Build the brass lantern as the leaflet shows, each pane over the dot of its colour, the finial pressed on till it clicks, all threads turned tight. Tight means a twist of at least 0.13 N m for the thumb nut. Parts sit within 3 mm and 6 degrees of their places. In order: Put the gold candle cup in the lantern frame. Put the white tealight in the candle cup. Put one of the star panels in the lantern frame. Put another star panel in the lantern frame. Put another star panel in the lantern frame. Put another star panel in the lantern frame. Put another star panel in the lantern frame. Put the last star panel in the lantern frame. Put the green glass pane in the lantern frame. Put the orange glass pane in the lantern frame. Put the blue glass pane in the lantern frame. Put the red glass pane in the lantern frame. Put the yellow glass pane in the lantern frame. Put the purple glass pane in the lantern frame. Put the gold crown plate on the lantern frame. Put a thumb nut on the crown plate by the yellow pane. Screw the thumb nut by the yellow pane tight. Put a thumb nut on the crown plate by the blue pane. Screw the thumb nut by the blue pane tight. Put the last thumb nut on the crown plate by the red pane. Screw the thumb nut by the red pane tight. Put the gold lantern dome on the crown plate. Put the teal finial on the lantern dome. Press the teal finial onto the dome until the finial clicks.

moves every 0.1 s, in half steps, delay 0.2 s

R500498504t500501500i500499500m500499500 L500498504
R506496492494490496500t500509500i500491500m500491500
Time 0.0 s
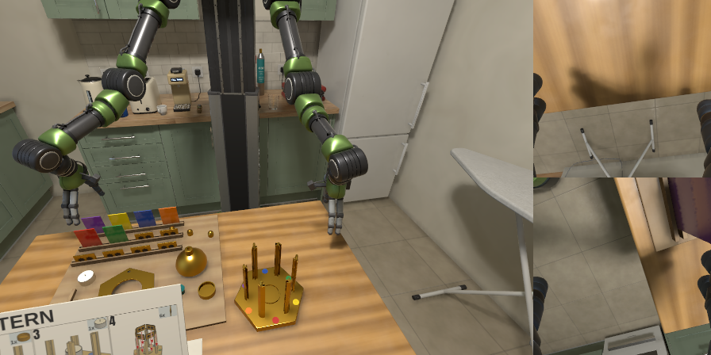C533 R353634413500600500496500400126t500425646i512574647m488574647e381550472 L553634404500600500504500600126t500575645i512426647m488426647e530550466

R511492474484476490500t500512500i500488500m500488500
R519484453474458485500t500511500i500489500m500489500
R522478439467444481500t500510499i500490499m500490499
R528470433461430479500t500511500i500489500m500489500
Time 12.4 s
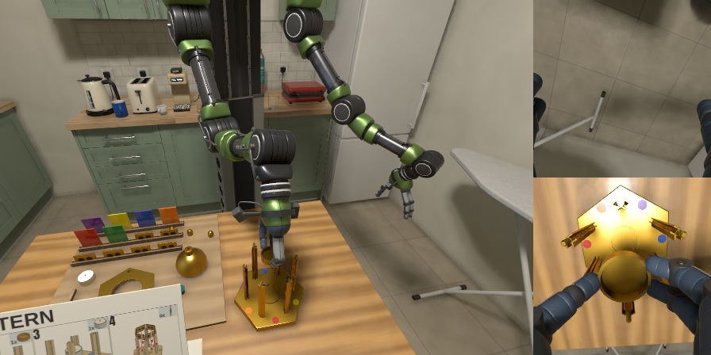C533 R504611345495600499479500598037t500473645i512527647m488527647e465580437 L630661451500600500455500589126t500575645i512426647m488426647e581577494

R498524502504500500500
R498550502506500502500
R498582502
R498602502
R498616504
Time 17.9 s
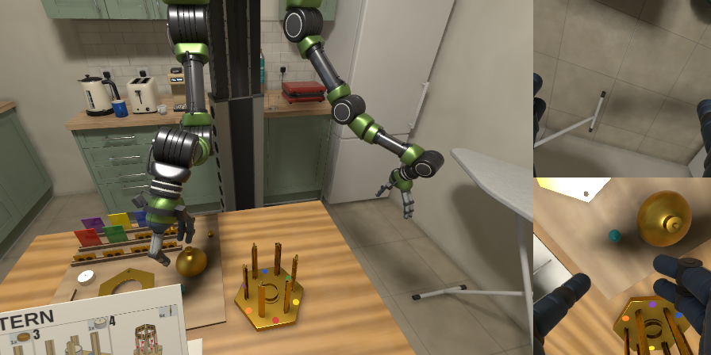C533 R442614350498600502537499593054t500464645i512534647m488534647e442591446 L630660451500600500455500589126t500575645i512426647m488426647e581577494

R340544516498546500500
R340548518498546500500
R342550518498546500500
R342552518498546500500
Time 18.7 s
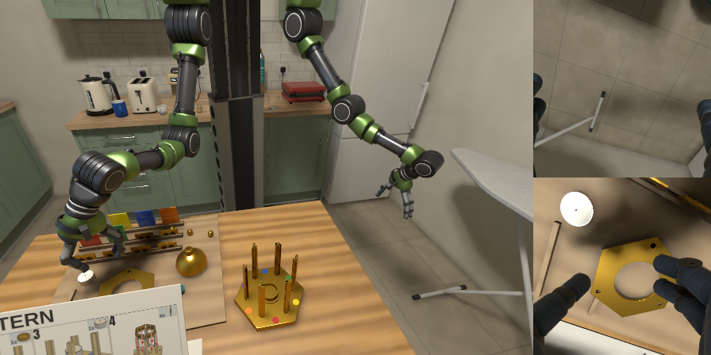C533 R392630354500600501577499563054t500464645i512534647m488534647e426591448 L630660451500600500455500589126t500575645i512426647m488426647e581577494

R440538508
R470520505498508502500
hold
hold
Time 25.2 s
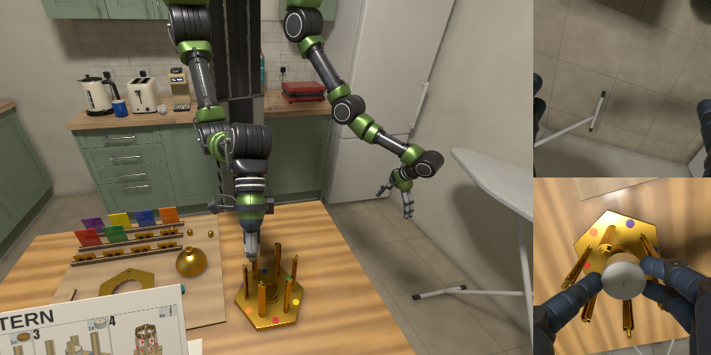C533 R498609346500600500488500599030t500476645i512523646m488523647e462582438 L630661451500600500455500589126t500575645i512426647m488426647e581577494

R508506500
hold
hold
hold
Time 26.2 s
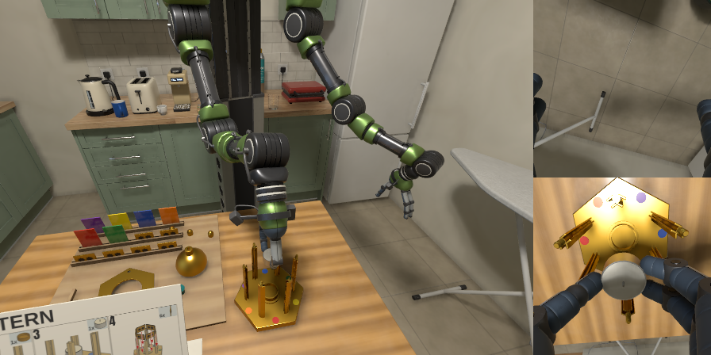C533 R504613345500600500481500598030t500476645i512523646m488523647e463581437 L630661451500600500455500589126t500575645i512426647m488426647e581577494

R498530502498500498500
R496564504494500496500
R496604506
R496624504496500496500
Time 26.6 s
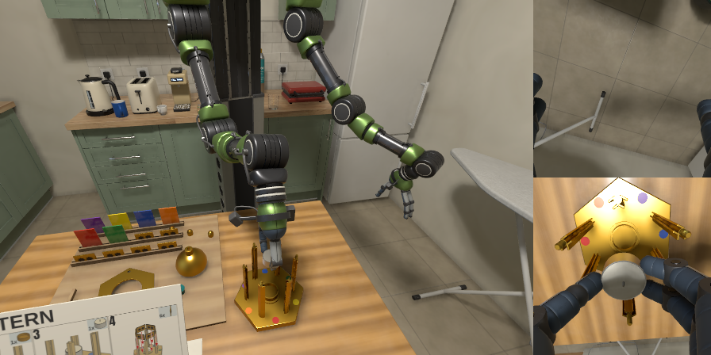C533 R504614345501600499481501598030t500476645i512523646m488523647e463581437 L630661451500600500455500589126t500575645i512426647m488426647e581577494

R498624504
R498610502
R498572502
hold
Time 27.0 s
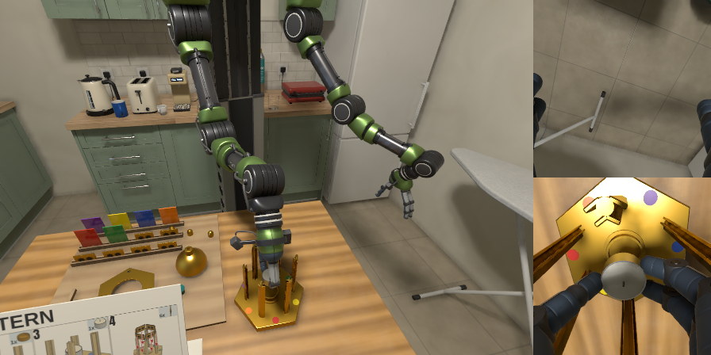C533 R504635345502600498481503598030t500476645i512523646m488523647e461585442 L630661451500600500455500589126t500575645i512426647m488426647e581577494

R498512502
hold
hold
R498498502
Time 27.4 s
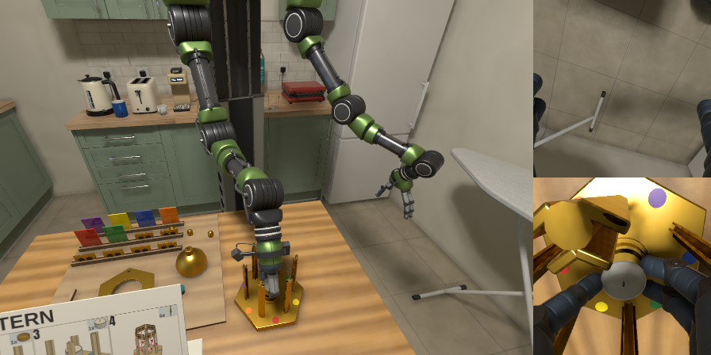C533 R504640345503600497481503598030t500476645i512523646m488523647e461585442 L630661451500600500455500589126t500575645i512426647m488426647e581577494

hold
R498500500504500502500
R498504500
R498508500
R498510500502500500500
R498516502
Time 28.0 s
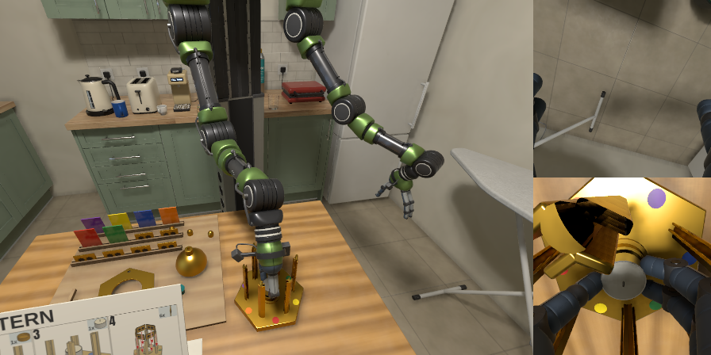C533 R504641345502600499481502598030t500476645i512523646m488523647e461584441 L630661451500600500455500589126t500575645i512426647m488426647e581577494

R498514502
R498510502
hold
hold
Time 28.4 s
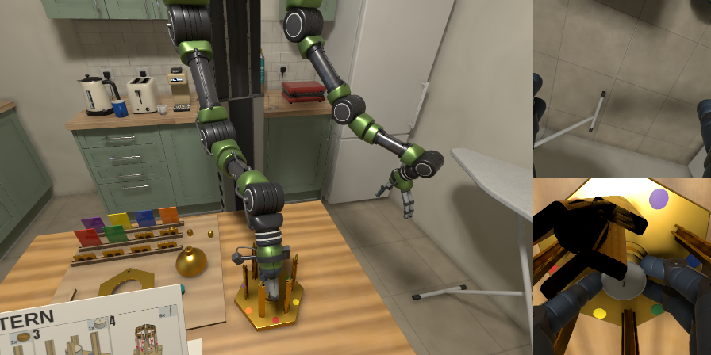C533 R504643345502600499481501598030t500476645i512523646m488523647e461584441 L630661451500600500455500589126t500575645i512426647m488426647e581577494

hold
R498496502
R498488502
R498480502
R498476502
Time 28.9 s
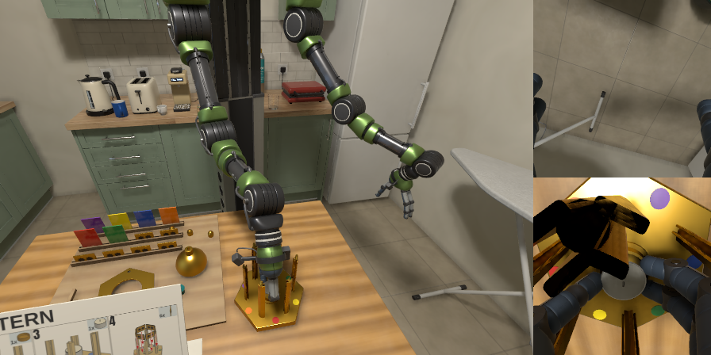C533 R504643345502600500481501598030t500476645i512523646m488523647e461584441 L630661451500600500455500589126t500575645i512426647m488426647e581577494

R498480502
hold
hold
hold
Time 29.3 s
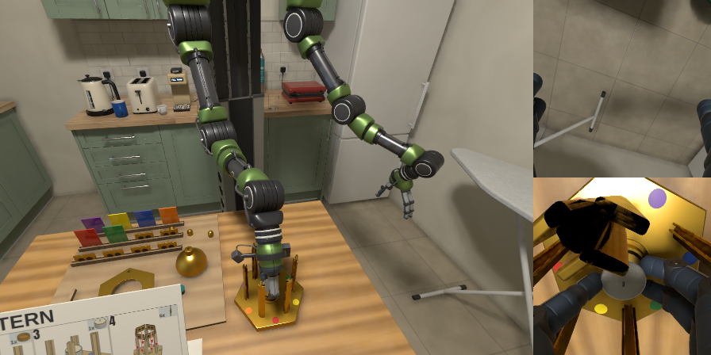C533 R504640345502600499481501598030t500476645i512523646m488523647e461584441 L630661451500600500455500589126t500575645i512426647m488426647e581577494

R498500500504500500500
R496502500508500500500t500510497i500493499
R496506500
R496508500
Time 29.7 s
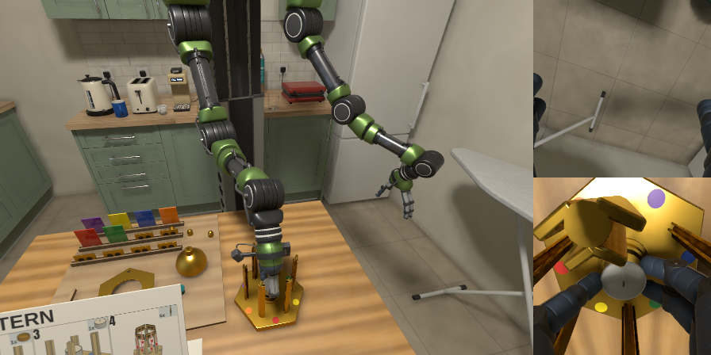C533 R504640345502600500481500598030t500476645i512523646m488523647e461584440 L630661451500600500455500589126t500575645i512426647m488426647e581577494

R498514500
R498518502
R498516502
hold
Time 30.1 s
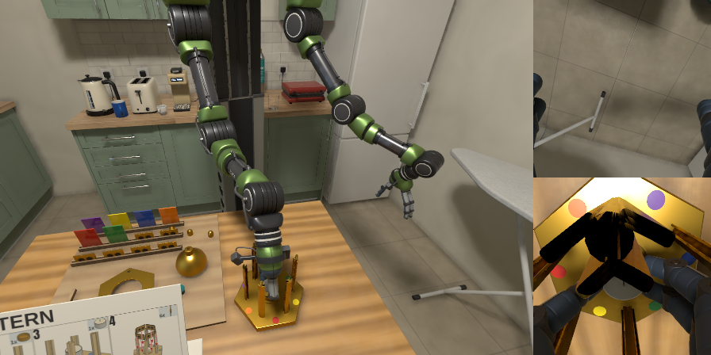C533 R503641345502600503481497598030t500476645i512524647m488523647e462583439 L630661451500600500455500589126t500575645i512426647m488426647e581577494

hold
hold
hold
Rt500505499i500496499m500496499
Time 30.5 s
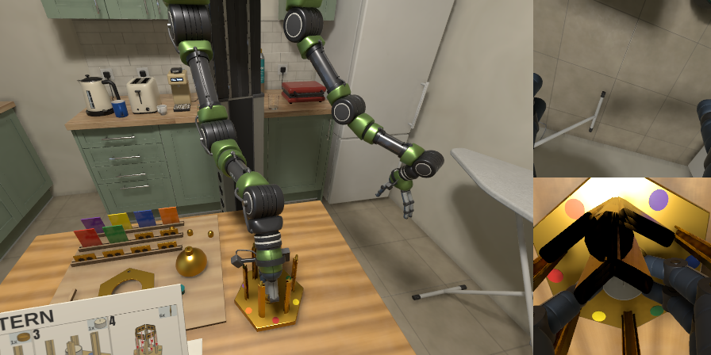C533 R503643345502600503481497598030t500476645i512524647m488523647e462583439 L630661451500600500455500589126t500575645i512426647m488426647e581577494

Rt500499500i500499500m500499500
Rt500498500i500502500m500502500
Rt500498500i500503500m500503500
Rt500497500i500504500m500505500
Rt500496500i500504500m500506500
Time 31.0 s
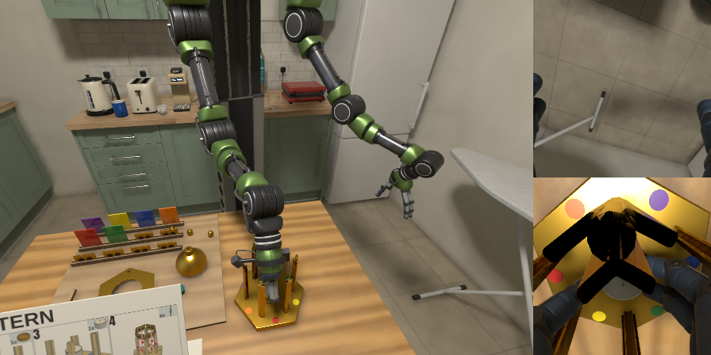C533 R503643345502600503481497598034t500474645i512525647m488524646e462583439 L630661451500600500455500589126t500575645i512426647m488426647e581577494

Rt500497500m500504500
Rm500502500
hold
hold
R498466502
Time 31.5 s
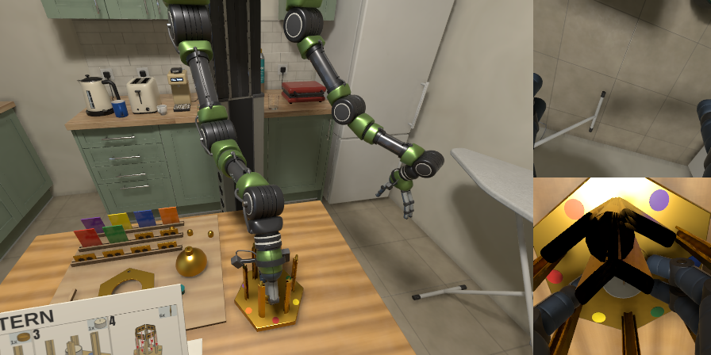C533 R503644345502600503481497598042t500470646i512529647m488529647e462583439 L630661451500600500455500589126t500575645i512426647m488426647e581577494

R498434502
R498400500i500500499
R498384502
R498376502
R494376502500504500500t500504500i500496500m500496500
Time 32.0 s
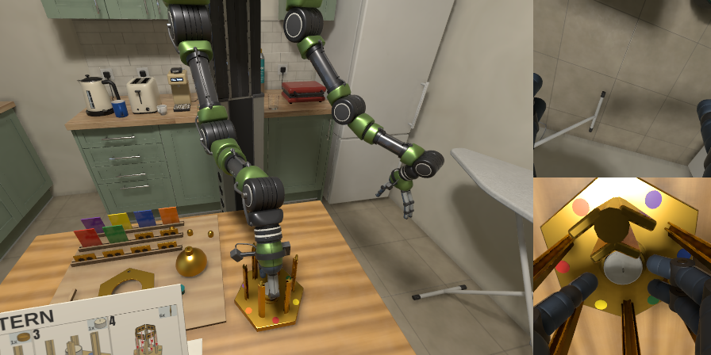C533 R503634345502600503482498598042t500470646i512529647m488529647e462583439 L630661451500600500455500589126t500575645i512426647m488426647e581577494

R476390507500528500500t500512500i500489500m500488500
R452408511498560500500t500512500i500489500m500488500
R426436518494594496500t500502500i500499500m500499500
R409462522486616492500t500505498i500496499m500496499
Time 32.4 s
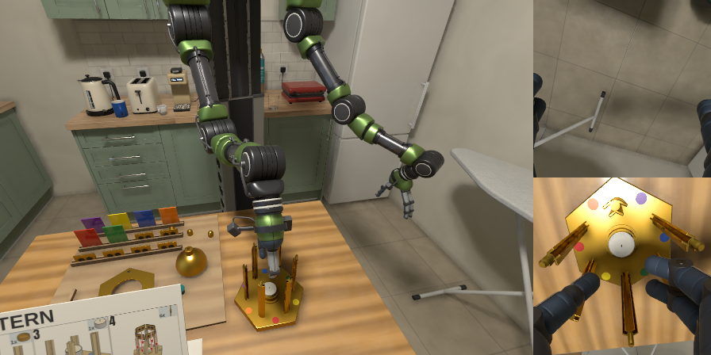C533 R503617345502600502485498599034t500474646i512525646m488526647e462581437 L630661451500600500455500589126t500575645i512426647m488426647e581577494

R403484525472626483500t500501500i500499500m500499500
R403496525459626475500t500505499i500496499m500495499
R405502527447620465500t500506498i500495499m500495499
R407506526441616456500t500501500i500498500m500498500
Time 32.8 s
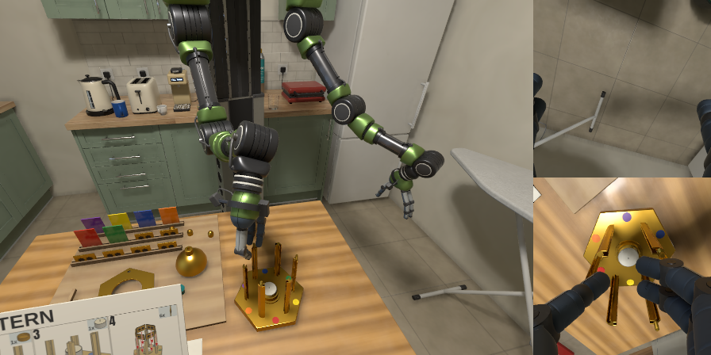C533 R491609347506600494539503592021t500482645i512519646m488519646e460584441 L630661451500600500455500589126t500575645i512426647m488426647e581577494

R409508526441612448500t500500501i500500501
R409510526442610441500t500502500i500499500m500498500
R407512524448608435500t500499500i500500501m500500501
R405514525456608429500t500498501
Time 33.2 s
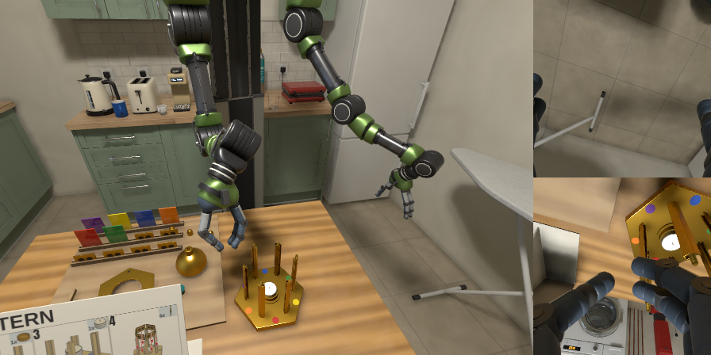C533 R475610351513588455591507540015t500484645i512517646m488516646e451595458 L630660451500600500455500589126t500575645i512426647m488426647e581577494

R401516523468608421500
R399516523478608417500i500499500
R397516523486606412500
R395516523494604410500
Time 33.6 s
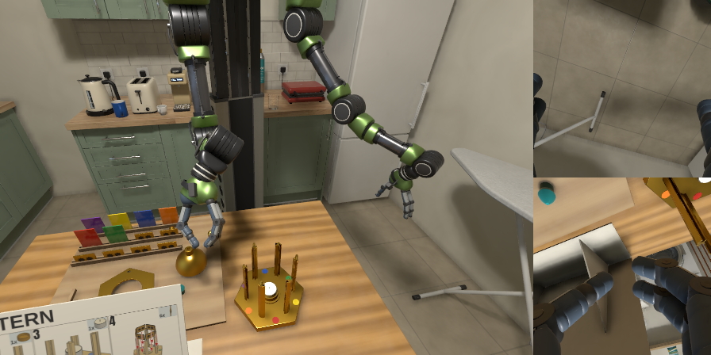C533 R460612354509570429595471484017t500483646i512517647m488516647e444599468 L630660451500600500455500589126t500575645i512426647m488426647e581577494

R395518523498602406500
R393518523501600404500
R395520523501598404500
R393520525501598404500
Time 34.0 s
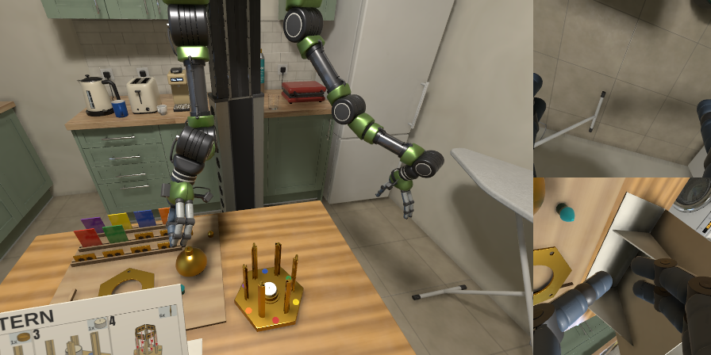C533 R443614357500564423548433444017t500483646i512516647m488516647e439600469 L630660451500600500455500589126t500575645i512426647m488426647e581577494

R395520525499596402500
R395522525497596402500
R397522523495598402500
R397522523495598402500
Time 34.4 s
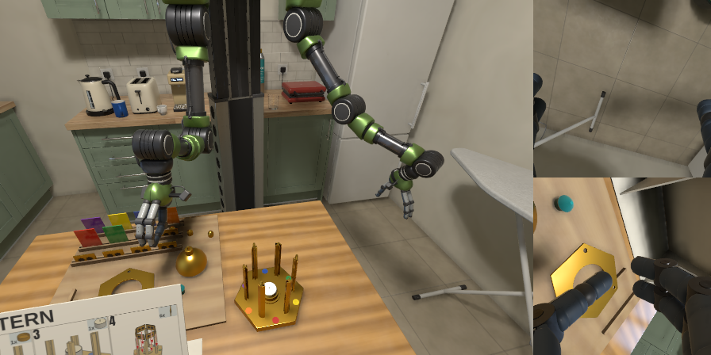C533 R426618360494566425475427437017t500483646i512516647m488516647e434600471 L630660451500600500455500589126t500575645i512426647m488426647e581577494

R397522523499600404500
R399524523503600404500
R401524521514600408500
R404522519522602411500
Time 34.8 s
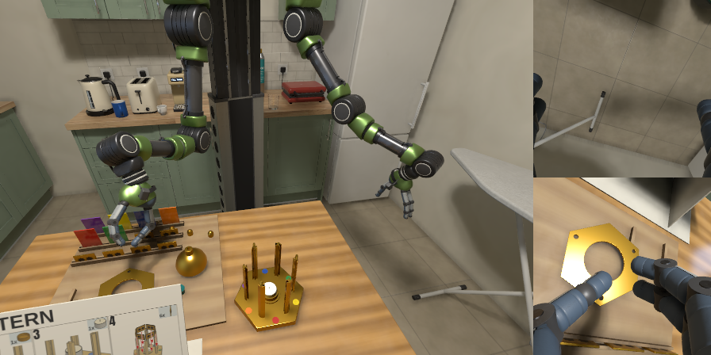C533 R410622363490570429416456469017t500483646i512516647m488516647e430600475 L630660451500600500455500589126t500575645i512426647m488426647e581577494

R408522516534602417500
R412522514544602421500
R414522512552604427500
R416522512558606434500
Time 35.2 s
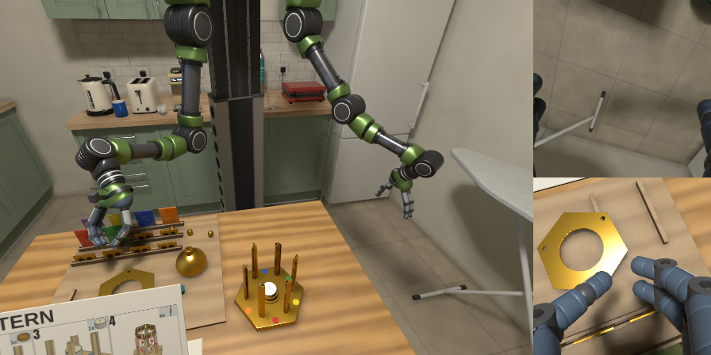C533 R396625366491581442401498513017t500483646i512516647m488516647e427600473 L630660451500600500455500589126t500575645i512426647m488426647e581577494

R416526514557610442500
R418528514549612453500
R426534514533604467500
R438534514520588481500
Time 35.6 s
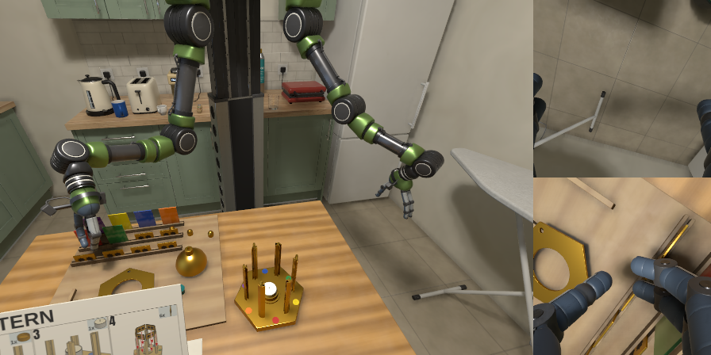C533 R381630368501597476435519573017t500483646i512516647m488516647e417596463 L630660451500600500455500589126t500575645i512426647m488426647e581577494

R460526511508558494500
hold
hold
hold
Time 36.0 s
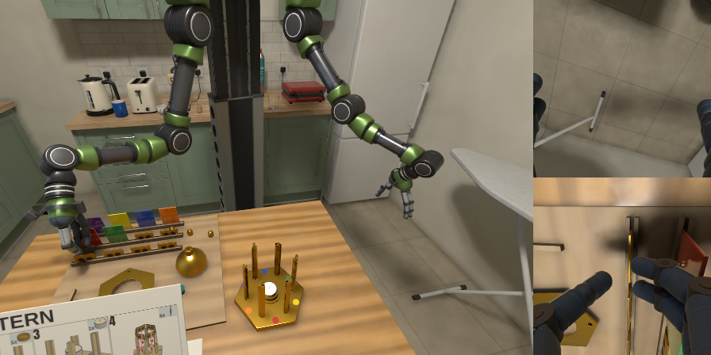C533 R372636370504599487476514596017t500483646i512516647m488516647e416596463 L630660451500600500455500589126t500575645i512426647m488426647e581577494

hold
hold
hold
R502498502
hold
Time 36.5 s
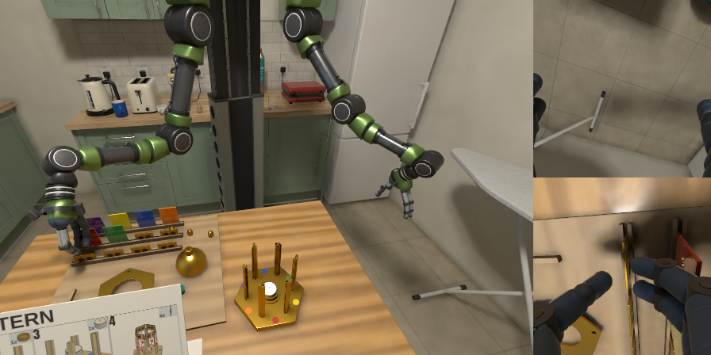C533 R371636370503599487478514597017t500483646i512516647m488516647e417596464 L630660451500600500455500589126t500575645i512426647m488426647e581577494

hold
R504512500520500503500
R506524496540502507500
R508538494542502509500
R504544496532502507500t500505500i500495500m500495500
